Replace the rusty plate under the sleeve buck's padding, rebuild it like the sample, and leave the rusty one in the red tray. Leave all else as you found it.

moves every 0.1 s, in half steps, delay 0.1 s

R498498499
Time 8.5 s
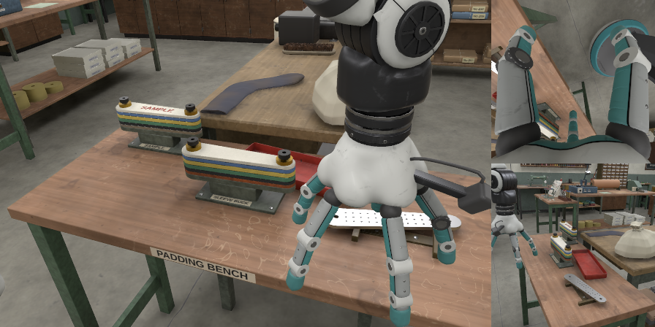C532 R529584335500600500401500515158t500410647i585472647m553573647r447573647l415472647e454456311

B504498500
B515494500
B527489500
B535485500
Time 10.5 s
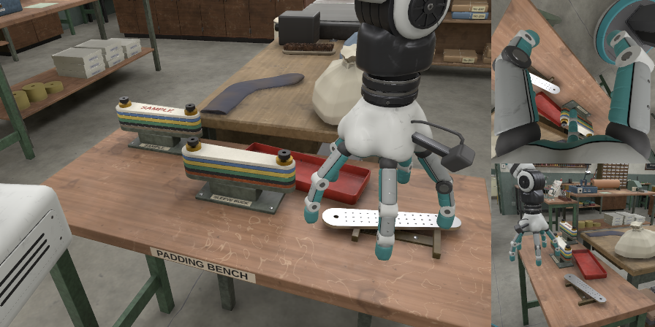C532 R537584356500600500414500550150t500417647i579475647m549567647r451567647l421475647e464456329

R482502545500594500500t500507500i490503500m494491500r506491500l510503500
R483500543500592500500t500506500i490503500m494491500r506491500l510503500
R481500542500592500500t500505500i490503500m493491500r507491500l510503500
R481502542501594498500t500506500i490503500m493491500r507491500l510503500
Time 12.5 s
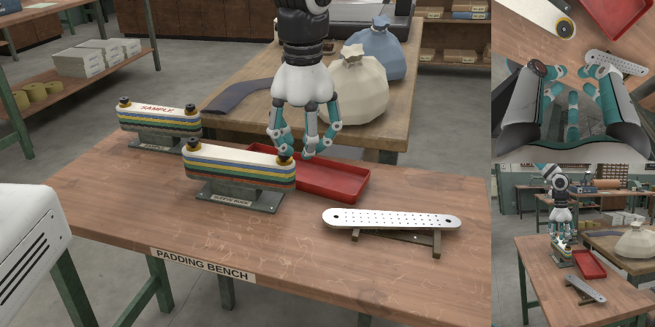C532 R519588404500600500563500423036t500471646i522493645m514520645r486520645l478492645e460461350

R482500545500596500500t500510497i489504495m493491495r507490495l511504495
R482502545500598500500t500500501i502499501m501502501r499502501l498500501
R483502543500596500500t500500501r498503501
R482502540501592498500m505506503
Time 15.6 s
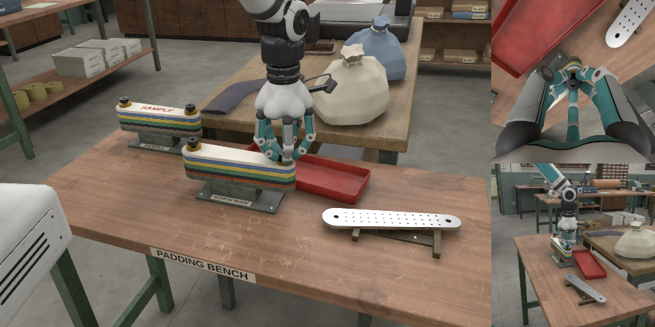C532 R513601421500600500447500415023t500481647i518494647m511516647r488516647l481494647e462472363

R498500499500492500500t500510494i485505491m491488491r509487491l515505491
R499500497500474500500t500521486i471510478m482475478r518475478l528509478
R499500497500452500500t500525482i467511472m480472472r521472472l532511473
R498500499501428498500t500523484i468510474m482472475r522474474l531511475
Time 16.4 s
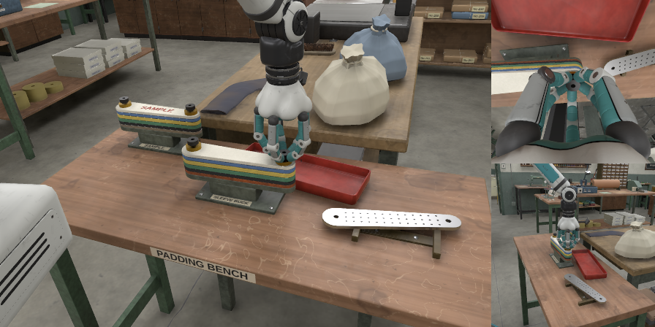C532 R513602421501600500516500401017t500484645i515494646m509514646r488513645l484496645e462472363

R499498497500396500500t500528479
R499496497500396500500r527470466l538510466
R501496498500396500500
R501496498500398500500
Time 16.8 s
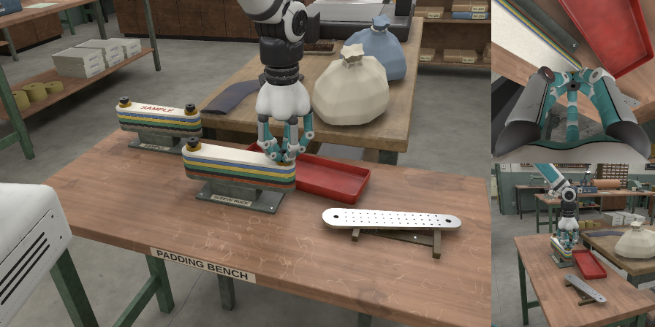C532 R513602421500600500586500449017t500484645i515494646m510513646r489513645l484496645e462472363

R501496498500398500500
R501496498500396500500
R501496498500396500500i463515465r527470466
R501496498500398500500
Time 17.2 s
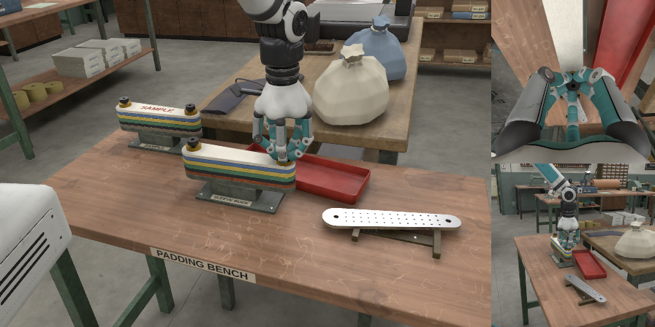C532 R513602421500600500597500523017t500484645i515493646m510513646r489513645l484496645e462472363

R500496500500398500500i463516465l538509467
R500496500498396499500
R500496500498396499500
R500496500500396500500m476468465r527470466l538508467
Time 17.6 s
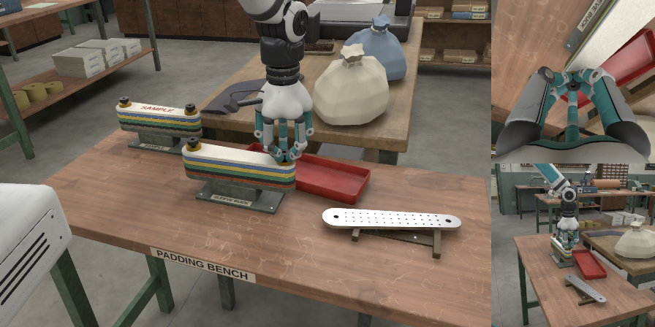C532 R513601421500600500554500584017t500484645i515494646m510513646r489513645l484496645e462472363

R500496500500398500500
R500496500501398498500
R500496500501396498500
R500496500500396500500
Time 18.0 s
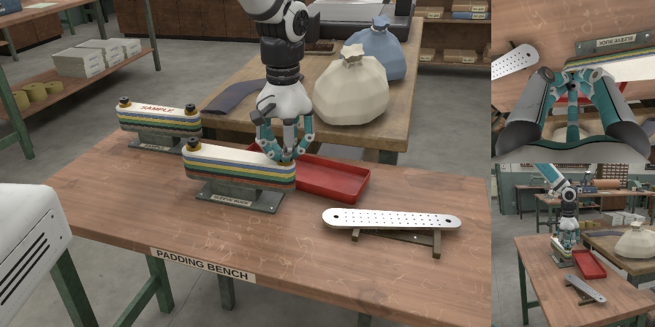C532 R513601421500600500480500598017t500484645i515494646m510513646r489513645l485496645e462472363

R500496500500396500500i463517464m475468465r527471466l538507467
R498496499500398500500
R498496499500398500500
R498496499500396500500
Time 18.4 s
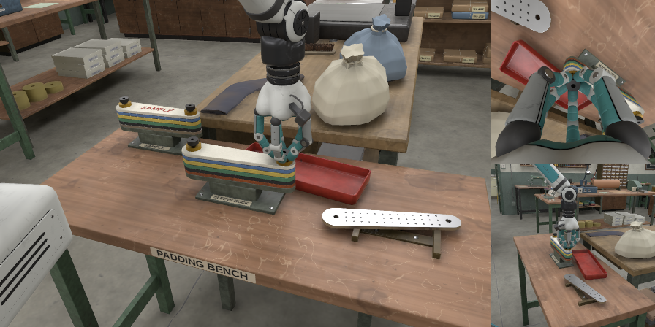C532 R513601421500600500418500557017t500484645i515494646m510513646r489513645l485495645e462472363

R498496499501396498500
R498496499501398498500
R498496499500398500500
R498496499500404500500
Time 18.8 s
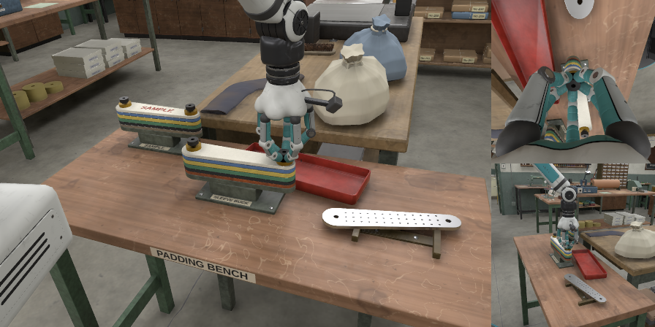C532 R513601421500600500401500483017t500484645i515494646m510514646r489513645l485495645e462472363

R499496497500422500500
R499496497500446500500
R499496497500472500500
Rr529471466l538507468
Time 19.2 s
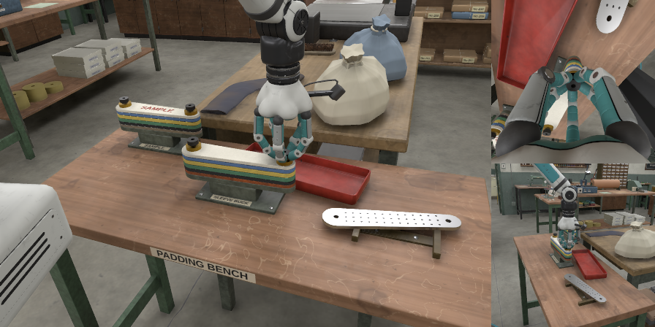C532 R513601421500600499422500437017t500484645i515494646m510514646r489513645l485495645e462472363

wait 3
Rt499524483i467515470m478471471r526474471l533507474
Rt500511494i484508490m490486490r512488491l516503491
Rt500499500i499500500m500499500r500499500l501500500
R499498497502502501500i501500500m500501500r500501500l500499500
R499498497502504501500l500500499
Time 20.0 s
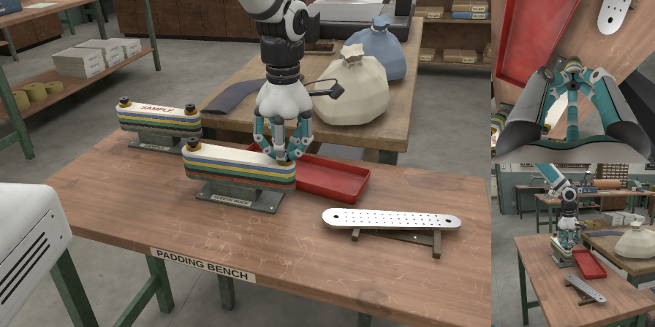C532 R513601421500600500423500436019t500483646i516494646m510514646r488514646l483495646e462472363

R498500499500510500500t500500499i500500499m500500499r500500499l500500499
R498500499500528500500t500499499i501500499m501501499r500501499l499499499
R499498497500550500500t500494499i506498499m504505499r497505499l495497499
R499498497500574500500t500491501i509498500m505508500r496508500l492496500
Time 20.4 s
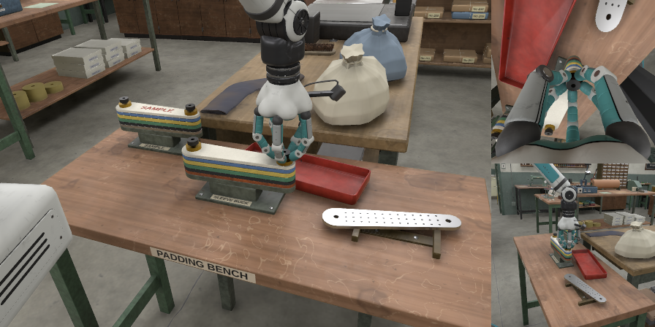C532 R513601421500600500417500445023t500481645i518493646m512516646r487515646l482495646e462472363

R498498499500592500500t500493501m504506501r497506501
R498498499500600500500i504500501m502503501l496499501
R498498499500604500500
R499498497500604500500
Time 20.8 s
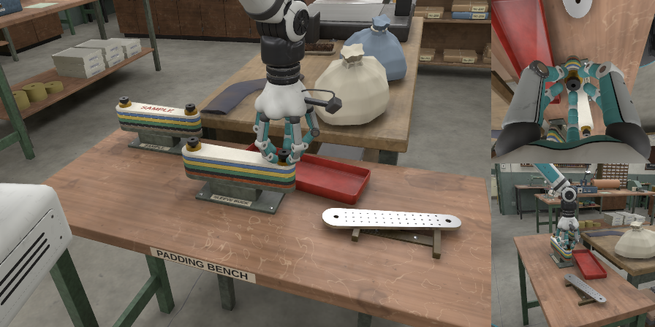C532 R513601421500600500400500505038t500473646i526491646m516522646r484522646l475491646e462472363

R499498497500602500500
R499496497500602500500
R498496499500604500500
R498498499500604500500
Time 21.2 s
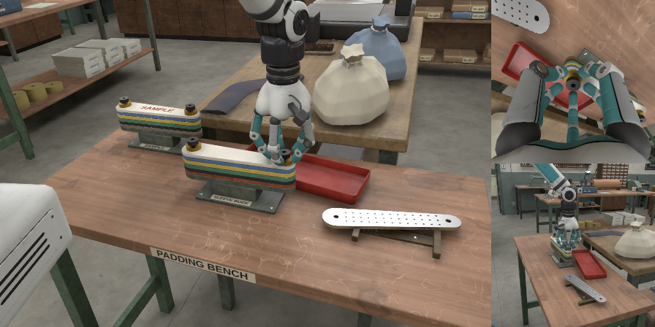C532 R513601421500600500432500573038t500473646i526492647m516522646r484522646l474492646e462471363

R500498500500602500500
R501498498500602500500
R499498497500604500500
R499498497500604500500
